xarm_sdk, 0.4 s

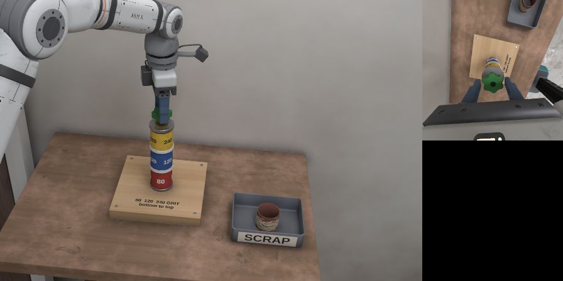R 601 -267 1032, 0 0 -100, -96 -29 0, 54. Camera -427 -406 1695, 81 2 -58, 6 -100 6
arm.set_servo_cartesian([601.4, -266.7, 1032.1, 179.9, -0.1, -73.4])
arm.set_gripper_position(415)

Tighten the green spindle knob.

arm.set_servo_cartesian([601.6, -266.6, 1032.0, 179.9, 0.0, -71.4])
arm.set_gripper_position(257)
